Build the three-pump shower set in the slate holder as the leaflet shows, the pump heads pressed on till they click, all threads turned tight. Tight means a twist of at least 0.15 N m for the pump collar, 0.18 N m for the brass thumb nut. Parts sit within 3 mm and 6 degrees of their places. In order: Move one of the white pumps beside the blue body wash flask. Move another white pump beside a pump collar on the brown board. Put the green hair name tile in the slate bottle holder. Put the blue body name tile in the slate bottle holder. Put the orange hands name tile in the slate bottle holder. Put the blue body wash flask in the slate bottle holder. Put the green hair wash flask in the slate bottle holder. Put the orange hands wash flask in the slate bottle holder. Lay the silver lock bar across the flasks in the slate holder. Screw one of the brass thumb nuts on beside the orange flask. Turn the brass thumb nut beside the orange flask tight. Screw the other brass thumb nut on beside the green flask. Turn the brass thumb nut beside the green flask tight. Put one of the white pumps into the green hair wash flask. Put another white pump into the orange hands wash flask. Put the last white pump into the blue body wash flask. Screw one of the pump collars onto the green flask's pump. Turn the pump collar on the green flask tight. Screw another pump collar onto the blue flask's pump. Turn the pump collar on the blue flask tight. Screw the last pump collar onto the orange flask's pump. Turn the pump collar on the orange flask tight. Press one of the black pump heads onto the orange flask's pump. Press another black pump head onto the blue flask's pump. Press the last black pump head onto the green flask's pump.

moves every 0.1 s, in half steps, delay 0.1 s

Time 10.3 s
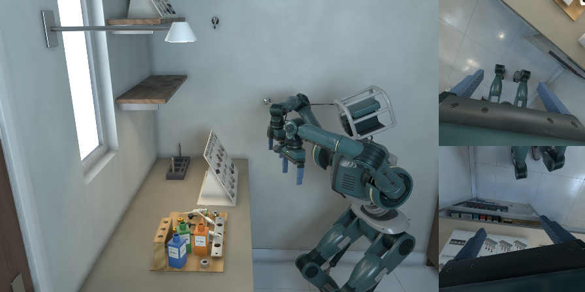C520 R570664679500600499531499405110e607616744 L576659595500600500469500595110e629617544

hold
R500496500 L500496500
R500488500e500488500 L500488500e500488500
R500478500e500476500 L500478500e500476500
R500468500e500466500 L500468500e500466500
R500458500e500460500 L500458500e500462500
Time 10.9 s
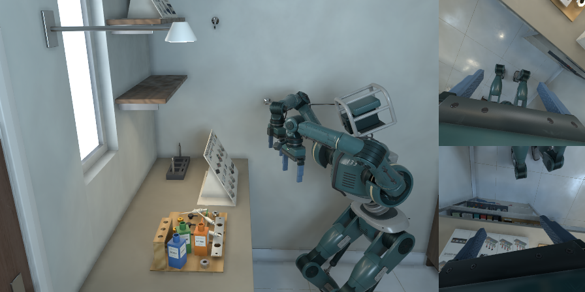C520 R570661679500600499531499405110e607613744 L576655595500600500469500595110e629614545

R500448500e502456498 L500448500e500456502
R500450500e502456498 L500450500e500456502
R500458500e500458500 L500458502e500458500
R500460500e500458500 L500460500e500458500
R500460500e500458500 L500460500e500458500
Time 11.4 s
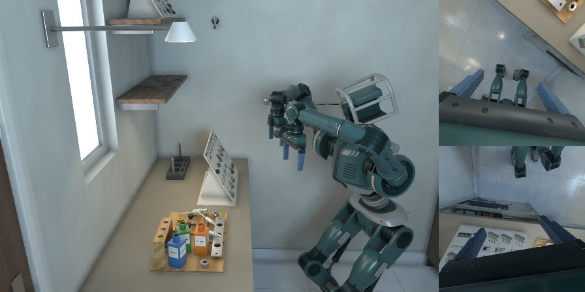C520 R570648679500600499531499405110e608602744 L576643595500600500469500595110e629603545

R500458500e500458500 L500458500e500458500
R500456500e500458500 L500456500e500458500
R500458500e500458500 L500460500e500458500
R500460500e500460500 L500460500e500458500
R500460500e500460500 L500458500e500460500
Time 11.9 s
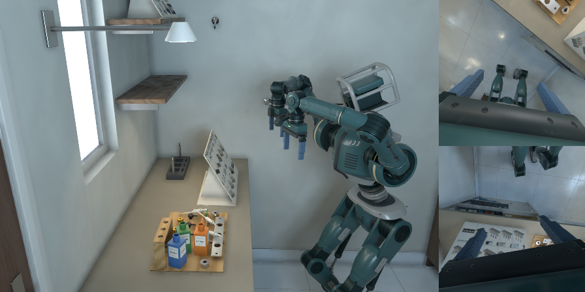C520 R570637679500600499531499405110e608590744 L576632595500600500469500595110e629591545

R500462500e500460500 L500460500e500460500
R500462500e500460500 L500462500e500460500
R500458500e500460500 L500460500e500460500
R500460500e500460500 L500460500e500460500
R500460500e500460500 L500460500e500460500
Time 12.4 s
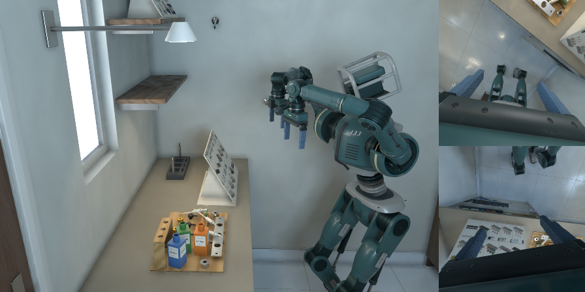C520 R570626679500600499531499405110e608580744 L576620595500600500469500595110e630581545

R500462500e500460500 L500462500e500460500
R500462500e498460500 L500462500e500460500
R500466500e498462502 L500466500e500462498
R500476500e498466502 L500476500e498468496
R500488500e498480502 L500488500e498482498
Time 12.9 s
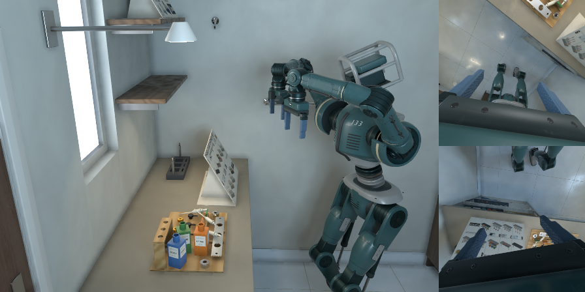C520 R570616679500600499531499405110e608569744 L576611595500600500469500595110e630570545

hold
hold
hold
hold
hold
B501499503
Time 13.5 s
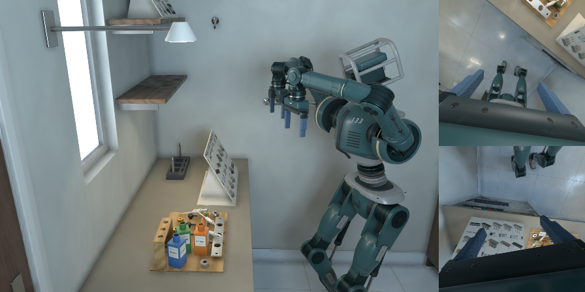C520 R570615679500600499531499405110e607566744 L576610595500600500469500595110e629568544

B502497510
B505493521
B507489532
B510486542
B512483550
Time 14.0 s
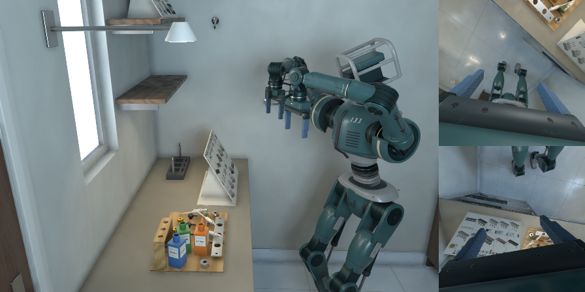C520 R564615674500600499538499407110e599566743 L576610591500600500462500593110e632567544

B515481558
B516479565
B517477571
B519475576
B520475579
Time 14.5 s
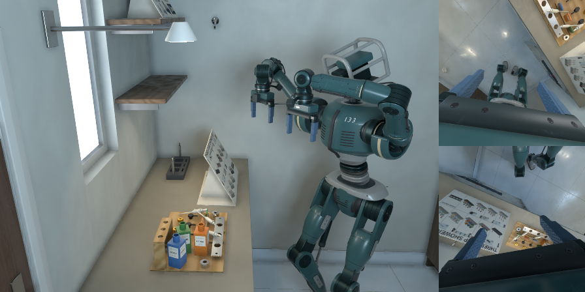C520 R547615657500600500559499419110e567566732 L579610578500600500441500581110e644567546

B520475580
B520474580
B520474579
B519475576
B518477573
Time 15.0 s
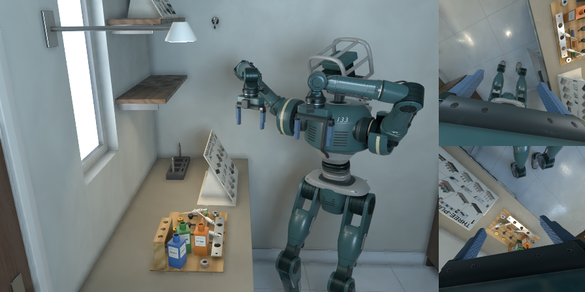C520 R533615629501600500580499440110e530566707 L587610564500600500420500560110e658567552

B517479568
B515481561
B513482553
B510485544
B508488535
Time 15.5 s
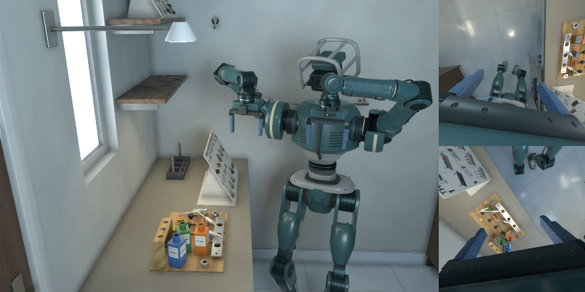C520 R528615606501600500592499460110e507566679 L596610554500600500408500540110e668567560

B505492524
B503496514
hold
hold
hold
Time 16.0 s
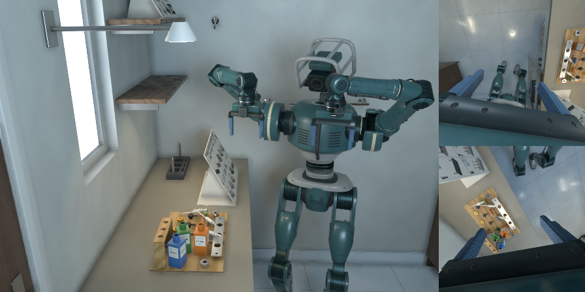C520 R528615599501600500594499466110e501566669 L599610552500600500406500534110e671567563

hold
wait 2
R497500500500502500500
R491500502498508501500
R481502502498516501500
R472502503497522502500
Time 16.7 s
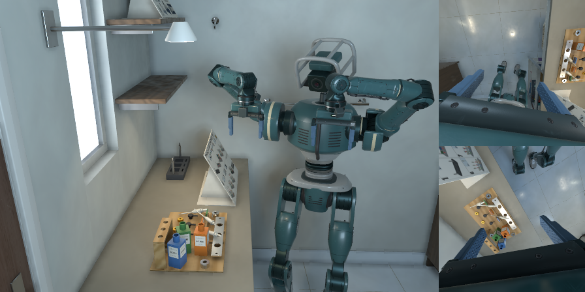C520 R528615599500600499593499463110e500567670 L599610552500600500406500534110e671567563

R465502507496530501500e501506524
R459504509496536501500e500506530
R451506512494542502500e499510531
R445510514494546502500e497514535
R441512518493552500500e496518538
